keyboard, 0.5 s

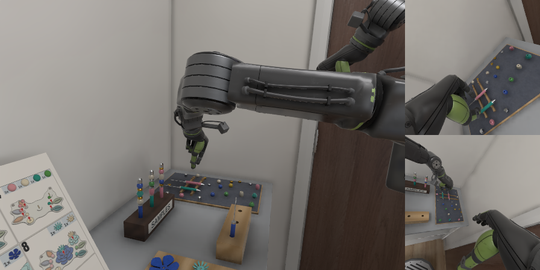R 338 35 672, 0 100 0, -55 0 84, 96, tips 15 -12 123, 21 106 124, 4 106 125, -13 107 122, -28 104 102. L -14 275 811, -16 98 9, -34 3 -94, 14, tips 15 -27 124, 15 -67 125, 7 -43 74, -10 -40 66, -21 -39 59. Base. Camera 404, 1 21 98, 100 -3 0

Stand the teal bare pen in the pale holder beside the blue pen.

L> a19 f54 w15 k5 q3 l9
